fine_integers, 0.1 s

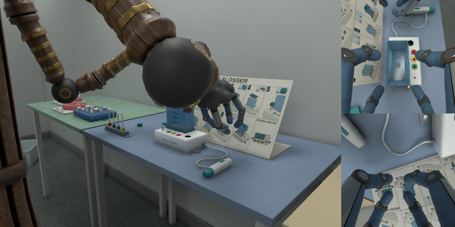R 583 -354 115, 47 -11 -87, 83 40 40, 38, tips 0 -29 179, 29 0 179, 0 29 179, -29 0 179. L 565 -95 190, 0 -57 -82, -71 -58 40, 98, tips 0 59 179, 59 0 179, 0 -59 179, -58 0 179. Base. Camera -166 -859 365, 66 71 -23, 73 -68 -1
58287,-35373,11456,14827,22031,2471,3803,0,-2867,17890,2856,38,17924,15,2895,17878,-2892,-32,17899,56505,-9476,18966,23661,-9856,3106,9784,0,5889,17922,5893,19,17911,15,-5855,17869,-5840,33,17881,0,0,0

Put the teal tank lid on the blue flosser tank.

58271,-35457,13277,14823,22031,2462,3796,0,-2828,17856,2870,28,17922,27,2910,17875,-2873,-41,17939,56481,-9571,20748,23659,-9862,3105,9834,0,5887,17927,5881,31,17918,20,-5872,17876,-5829,41,17888,6,9,3
